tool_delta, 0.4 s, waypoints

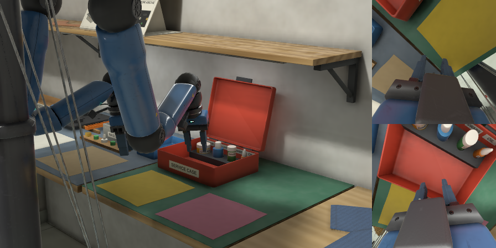R 34 546 1756, 13 96 24, 98 -9 -18, 40. L -195 552 1745, 14 99 1, -18 4 -98, 40. Base. Camera 1425, 0 26 97, 100 0 0

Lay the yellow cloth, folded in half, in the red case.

R413464488511488452500 L509517515495493538500 B500500500
